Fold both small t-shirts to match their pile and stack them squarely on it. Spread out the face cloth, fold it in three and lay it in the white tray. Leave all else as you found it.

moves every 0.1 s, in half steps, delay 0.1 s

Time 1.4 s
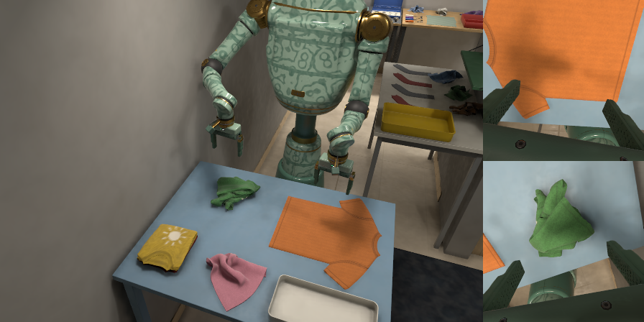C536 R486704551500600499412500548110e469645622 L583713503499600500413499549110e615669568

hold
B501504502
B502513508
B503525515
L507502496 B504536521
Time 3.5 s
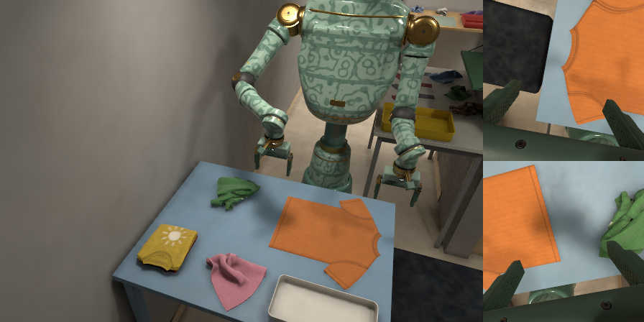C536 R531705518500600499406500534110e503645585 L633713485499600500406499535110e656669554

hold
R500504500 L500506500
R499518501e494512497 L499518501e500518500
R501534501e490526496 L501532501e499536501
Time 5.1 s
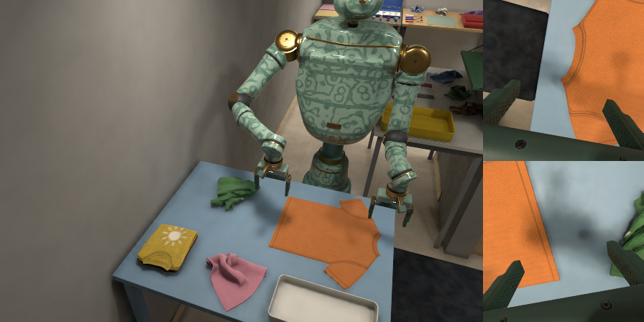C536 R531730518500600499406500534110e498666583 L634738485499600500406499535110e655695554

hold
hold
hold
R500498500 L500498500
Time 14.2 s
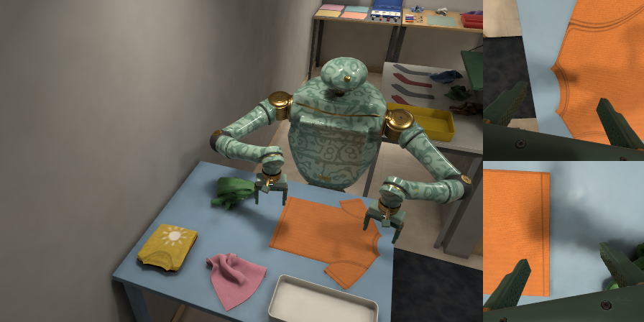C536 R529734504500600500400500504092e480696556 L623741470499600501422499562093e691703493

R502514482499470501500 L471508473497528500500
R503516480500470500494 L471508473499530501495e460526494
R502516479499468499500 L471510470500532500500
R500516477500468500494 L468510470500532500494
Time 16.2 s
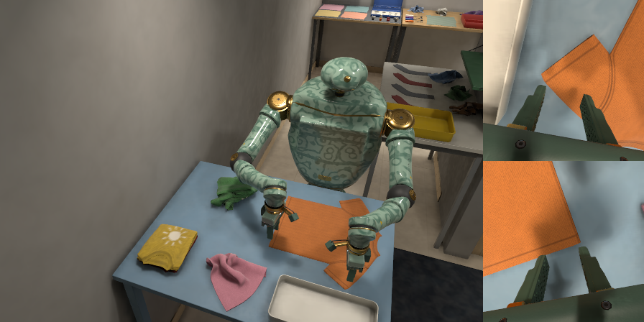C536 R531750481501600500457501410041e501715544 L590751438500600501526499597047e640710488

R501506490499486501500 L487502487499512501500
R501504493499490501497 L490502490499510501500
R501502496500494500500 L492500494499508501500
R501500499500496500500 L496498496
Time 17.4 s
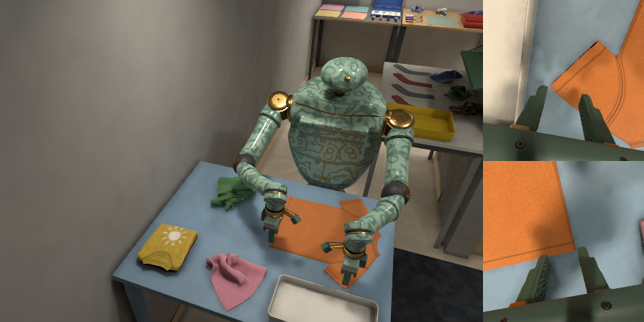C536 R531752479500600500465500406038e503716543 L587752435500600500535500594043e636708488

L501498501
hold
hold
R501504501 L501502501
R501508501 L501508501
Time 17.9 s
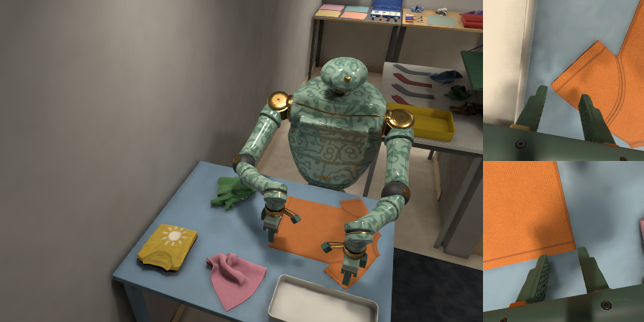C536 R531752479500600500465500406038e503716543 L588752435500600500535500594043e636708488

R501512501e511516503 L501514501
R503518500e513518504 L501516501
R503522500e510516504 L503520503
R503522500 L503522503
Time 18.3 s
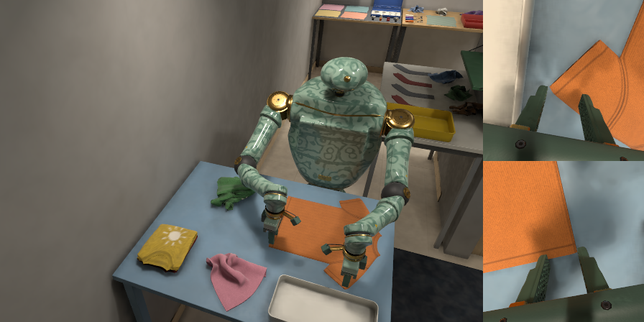C536 R531755479500600500465500406038e505719544 L588754435500600500535500594043e637709488

R501520501 L503522500
R501520501 L503520500
R501514501 L501514501
R501508501 L501508501
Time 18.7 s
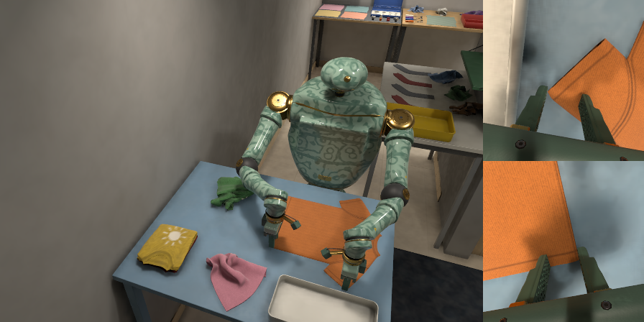C536 R531760479500600500465500406038e506722545 L588760435500600500535500594043e637711489

R501504501
hold
L501498501500500500497
L501498501500500500496
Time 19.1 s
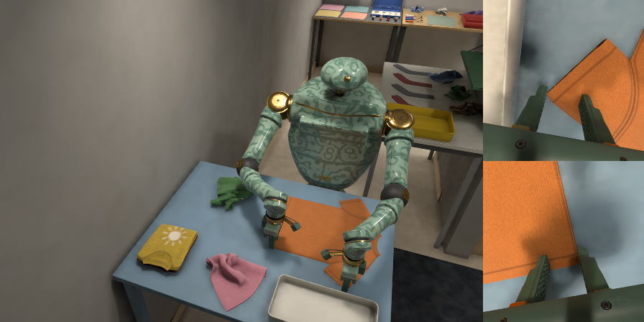C536 R532761479500600500465500406038e507722545 L588761435500600500535500594043e637711489

hold
L499500501500500500503
hold
hold
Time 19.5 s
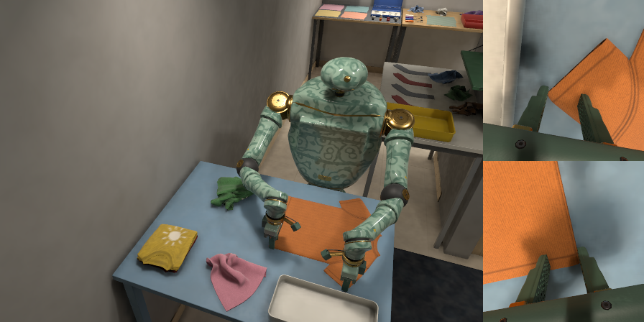C536 R532761479500600500465500406038e507722545 L588761435500600500535500594042e637711489

L501498501
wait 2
R501500501 L500500500
R501502501 L500502500
hold
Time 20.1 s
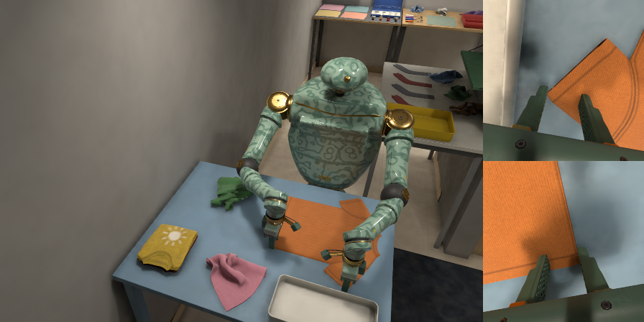C536 R532761479500600500465500406038e507722545 L588761435500600500535500594042e637711489

R500502500 L501502501
hold
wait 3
R501502501 L501502501
R501504501 L500504500
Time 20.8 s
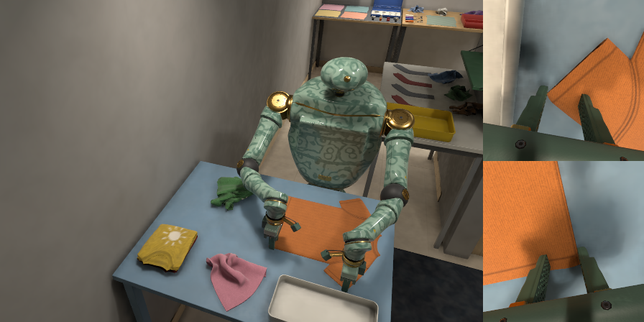C536 R532762479500600500465500406038e507723545 L588761435500600500535500594042e637711489

R500504500 L500504500
hold
hold
R500504503500498500497 L501504504499500499496
R501504504500498500493 L501504504499500499492
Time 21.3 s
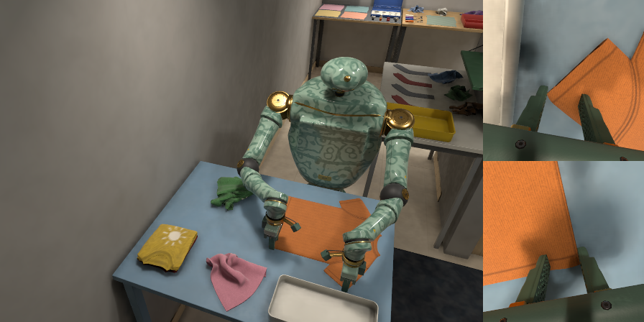C536 R532762479500600500465500406038e507723545 L588762435500600500535500594042e637712490

R501504504 L503504506
R501504504500500500496 L503504506500500500496
R503504506 L503504506
R501504504500500500497 L501504504500500500496
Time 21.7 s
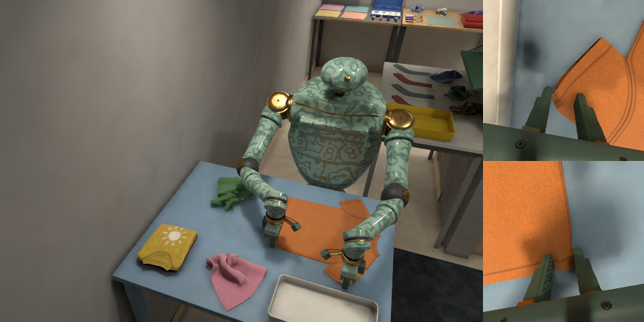C536 R532762480500600500466500406026e507723546 L589762436500600500535500594029e638713490

R500504506 L503504506
R500504506500502500496 L503504506500500500495
R501504507 L503504506
R501504504500500500497 L501504504500500500496
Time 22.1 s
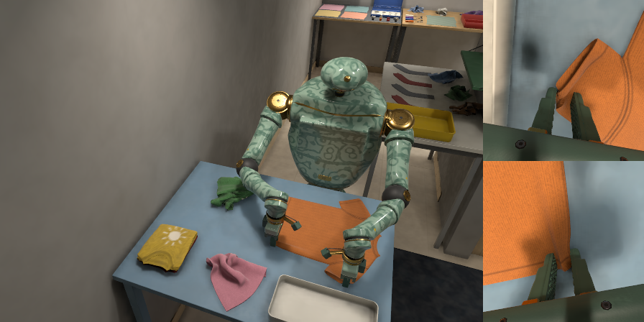C536 R532762480500600500465500406019e506723546 L589762437500600500535500594020e639714490

R501504504 L503504506
R501504504500500500496 L503504506500500500496
R501504507 L501504507
R501504507500500500494 L503504506500500500494
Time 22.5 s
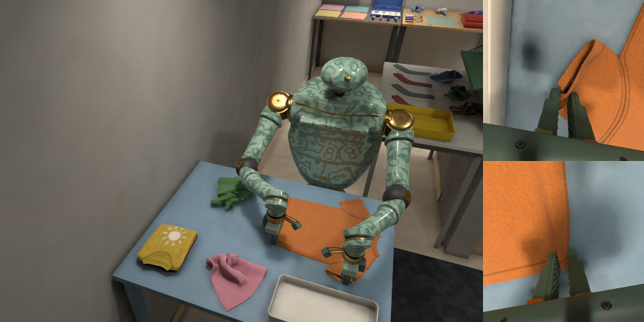C536 R533762481500600500465500406012e506723547 L590762438500600500535500594012e640715490

R501504507500500500494 L504504507500500500494
R501504507 L504504507
R503504506
hold
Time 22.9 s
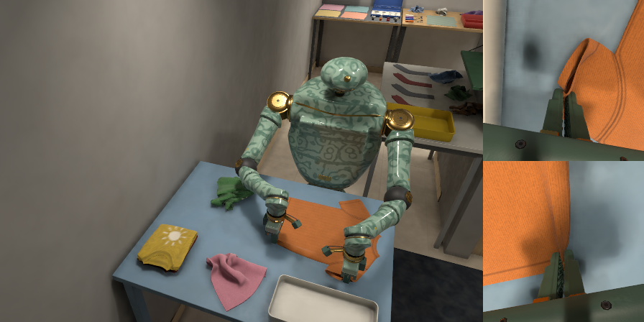C536 R533762482500600500465500406004e505724547 L590762439500600499535500594005e641716491

hold
R500500503 L500500503
R500498503 L500494503
R501496501 L500490503
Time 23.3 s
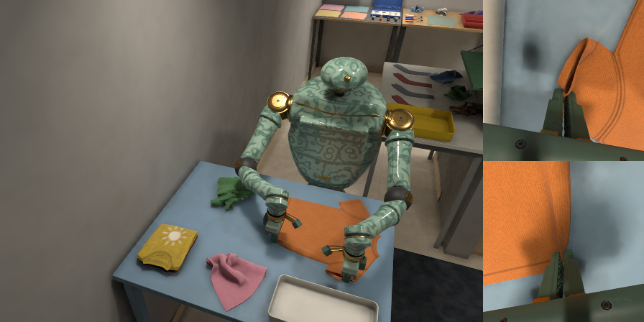C536 R533762483500600500465500406004e505724547 L590761440500600500535500594005e642716491

R501494501 L500486503
R500492500 L500482503
R499492501 L501478501
R500490503 L503476506
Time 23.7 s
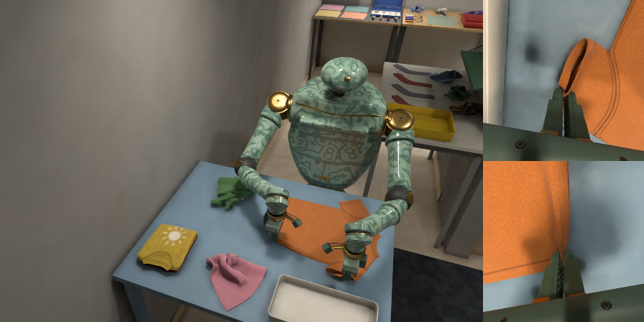C536 R533760483500600500465500406004e504723547 L590758440500600500535500594005e642715490

R501490504 L503472509
R501490504 L506470511
R501490504499500501500 L506470514499500501500
R503488506494500503500 L507468518496500501500
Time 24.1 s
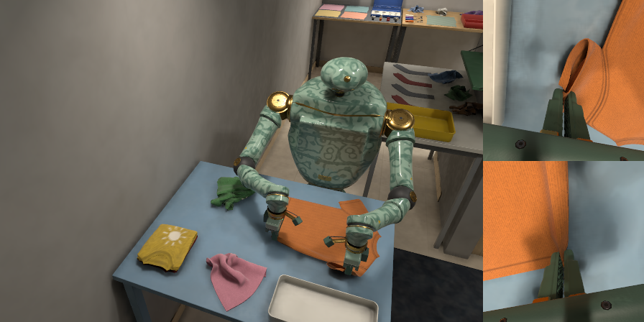C536 R533758483500600499465499406004e503722547 L591751442500600499535501594005e645714489

R504486507489500503500 L510468524491500503500
R503488509486500506500e494514517 L511468528490500504500
R503490509486500506500 L512468533490500504500
R503490509486500506500 L514472537490500504500e550492493
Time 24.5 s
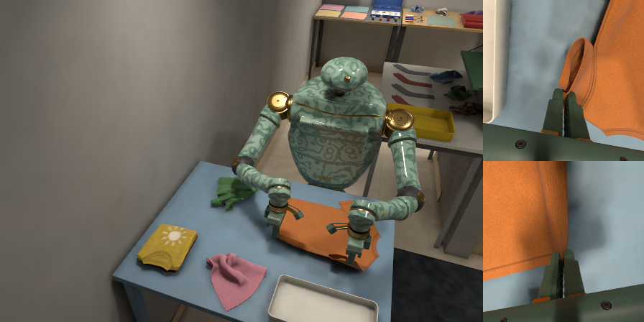C536 R534756485497600491465490407004e502723549 L593745447497600492535509593005e651715489

R504490510484500507500 L517476543490500504500
R506490511484500507500 L519478548490500504500
R506492514484500507500 L519480551489500506500
R506494514484500507500 L518486552489500506500
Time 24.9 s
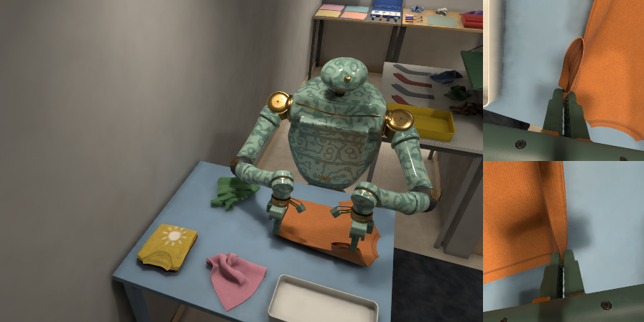C536 R535754487492597479466478409004e500726553 L597740457494598483534518592004e662714488

R506496514484500507500 L519492554490500504500
R506498514484500507500 L522496554490500504500
R504498513484500507500 L522502554487500504500e535510513
R504500513484500507500 L519506554487500504500e531516517
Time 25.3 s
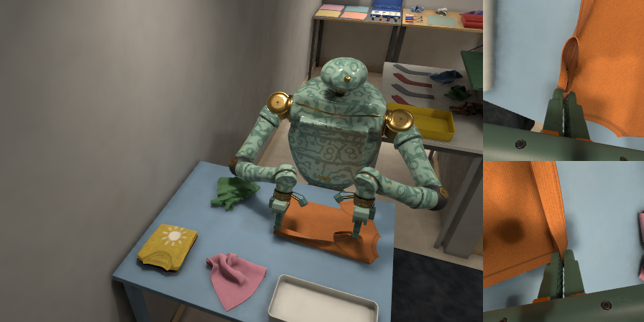C536 R536753490488594467467465412004e498729558 L601738468490596473533529590004e672713490

R506502514483500506500 L518510550490500504500e528516517
R504502513483498506500 L518516547490500504500
R504504510484500507500e503520525 L518520544487500504500
R504504510484500507500e504518524 L515522538487500504500
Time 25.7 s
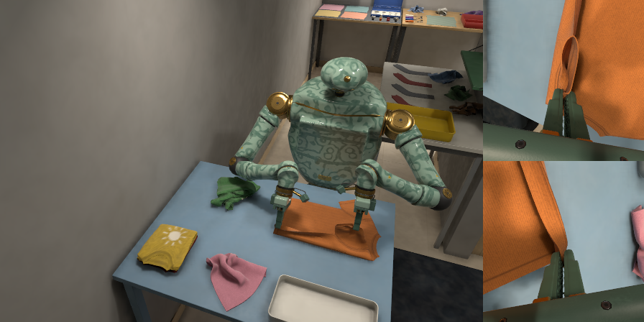C536 R537753493484588455469452418004e498732564 L605741479487592464532538587004e679717494

R504504510484500507500 L514524534490500504500
R503506509486500506500 L511526531491500503500
R503508506487500504500 L510526527491500503500
R503506506489500506500 L507526521490500504500
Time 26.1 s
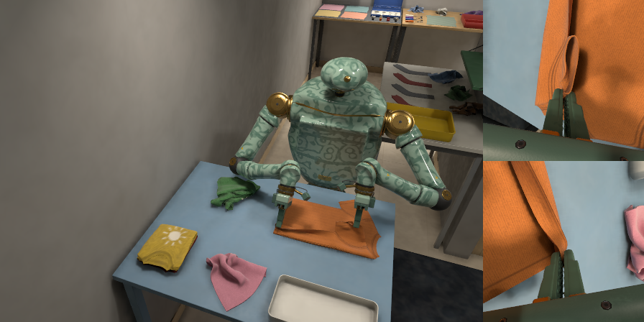C536 R537755494480581446472442424004e498736569 L608747486484589457531546583004e683723500

R503506506489500506500 L506526517490500504500
R501506504487500504500 L507526513491500503500
R500504503490500504500 L504524510493500501500
R500504503491500503500 L501520507493500501500
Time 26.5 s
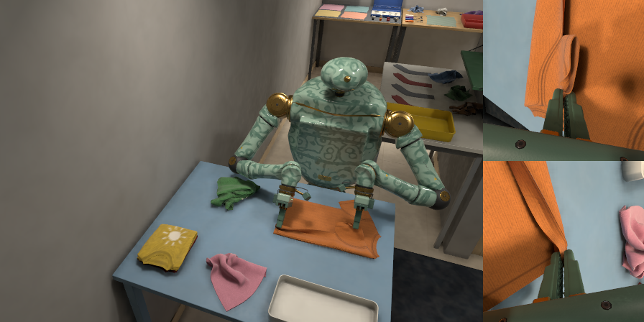C536 R538756495477575438474434429004e497737572 L609752490482585451529552580004e687729506

R501504501491500503500 L501516504494502503500e513514521
R501504501494500503500 L501514504494502503500e511514523
R500504500496500501500 L501512501496500501500e507512518
R500502500496500501500 L501508501497500500500
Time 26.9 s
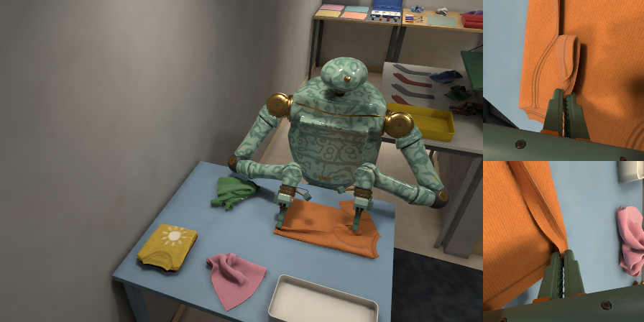C536 R538757495476572435475430433004e496737574 L609756491480583447529556577004e689732511

R499500501 L501504501
L501502501499500501500
hold
hold
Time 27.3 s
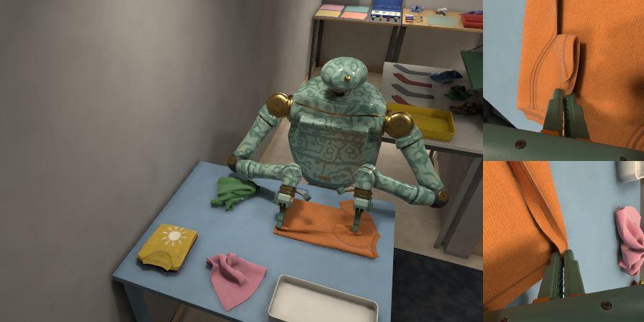C536 R538757495476571434475429434004e496737575 L609757491480582446528558577004e690732512

R500500500 L499500499
L497500494
R500502497 L497500491
R499502496 L496500490
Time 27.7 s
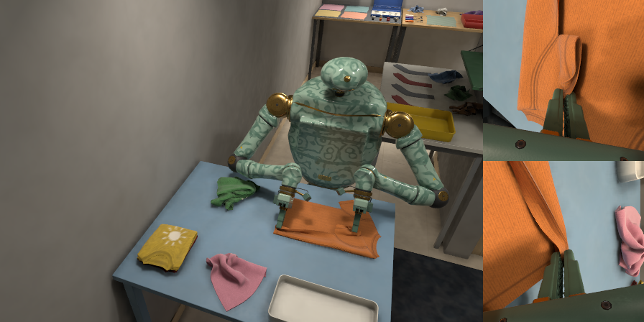C536 R538758495476571434475429434004e496737575 L609757490480582446529557577004e690732512

R499500496 L496500490
R497500497500500500503 L496500490500500500503
R497498497 L497500491
R499496496500500500509 L497498494500500500509
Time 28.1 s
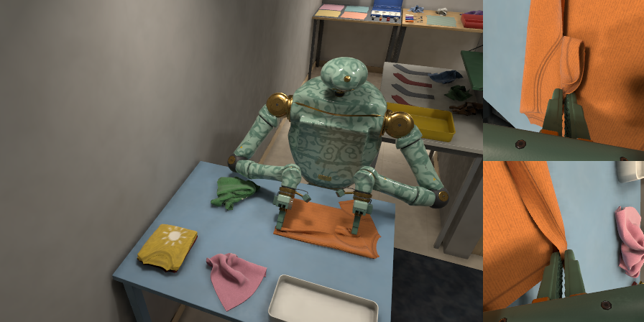C536 R537758494476571434475429434005e495736574 L608758487480582446529557577005e689732511

R499496496 L497494494
R499494496500500500509 L497494494500500500509
R497492494 L499494496
R497492494499500501505 L499494496500500500505
